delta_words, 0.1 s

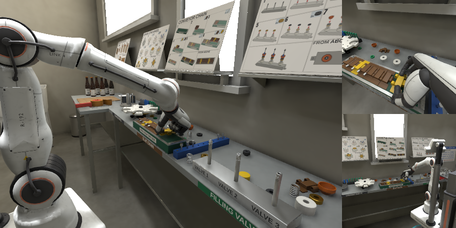R -19 305 824, -37 85 37, 78 7 62, 21, tips 24 38 154, 24 96 156, 9 64 89, -14 61 80, -31 59 72. Base. Camera 364, 0 25 97, 100 -1 0

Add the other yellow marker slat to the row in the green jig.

R down 2 near 1 tipaway 0 close 15t501508497i501491497m500500500r500500500l501499501 B500500500
